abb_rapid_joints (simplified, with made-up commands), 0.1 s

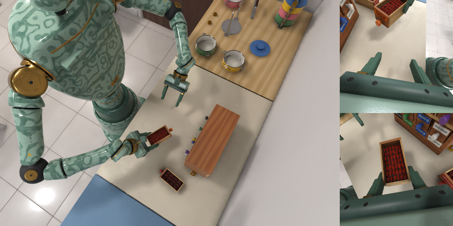R joints 43 55 -66 111 79 -44 -5, 444 -146 108, 33 62 -71, 89 -46 1, 56. L joints 45 41 -61 104 103 -65 -29, 417 66 121, 0 -71 -71, -100 0 0, 72. Torso joints 387. Base. Camera 656 -298 1090, -20 30 -93, 86 51 -2
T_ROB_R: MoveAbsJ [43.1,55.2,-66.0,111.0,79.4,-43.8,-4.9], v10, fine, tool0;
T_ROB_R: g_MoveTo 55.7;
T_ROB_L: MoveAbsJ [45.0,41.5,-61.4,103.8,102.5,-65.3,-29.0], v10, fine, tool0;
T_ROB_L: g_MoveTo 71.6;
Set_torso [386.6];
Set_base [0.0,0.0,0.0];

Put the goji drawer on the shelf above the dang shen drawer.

T_ROB_R: MoveAbsJ [47.9,49.2,-69.2,107.6,92.5,-49.7,-19.4], v300, fine, tool0;
T_ROB_R: g_MoveTo 45.4;
Set_base [0.0,-0.1,0.0];
